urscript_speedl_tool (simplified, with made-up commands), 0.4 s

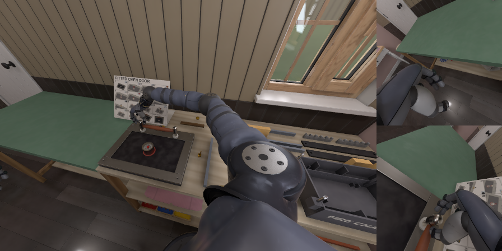R -292 496 580, 1 100 0, -97 1 26, 34, tips 15 22 124, 23 71 125, 6 71 125, -10 40 66, -21 39 60. L -664 442 191, 0 100 0, 61 0 -79, 29, tips 15 -24 125, 24 -69 125, 6 -69 126, -10 -40 66, -21 -39 60. Base. Head -51 42. Camera 596, 0 67 74, 100 0 0

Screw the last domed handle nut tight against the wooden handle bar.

right: speedl(in_tool([-0.002, -0.002, 0.000, 0.00, 0.00, -1.21]), a=5)
right: rq_move(165)
right: set_thumb([0.000, 0.000, 0.000])
right: set_index([0.000, 0.000, 0.000])
right: set_middle([0.000, 0.000, 0.000])
right: set_ring([0.000, 0.000, 0.000])
right: set_little([0.000, 0.000, 0.000])
left: speedl(in_tool([0.000, 0.000, 0.000, 0.00, 0.00, 0.00]), a=5)
left: rq_move(176)
left: set_thumb([0.000, 0.000, 0.000])
left: set_index([0.000, 0.000, 0.000])
left: set_middle([0.000, 0.000, 0.000])
left: set_ring([0.000, 0.000, 0.000])
left: set_little([0.000, 0.000, 0.000])
set_base([0.000, 0.000, 0.000])
set_head([0.00, 0.00])
